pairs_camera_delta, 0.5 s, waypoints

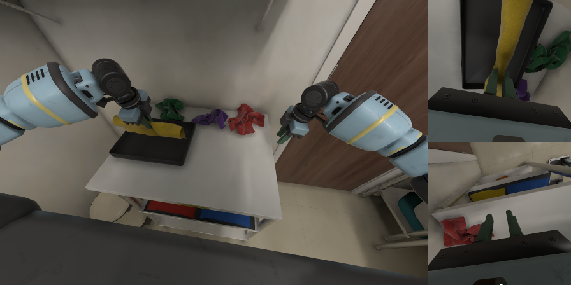R 269 -20 577, -15 55 82, -17 80 -57, 29. L -251 -74 550, 4 43 90, 15 -89 42, 10. Base. Head 8 50. Camera 517, 0 -65 -76

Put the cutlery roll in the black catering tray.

R: position x=+0 y=+0 z=+0 | L: position x=-26 y=+0 z=+11 rotation rx=+0.5 ry=-0.1 rz=+0.0 grip=-2 | base forward=+0 left=+0 turn_left=+0.0
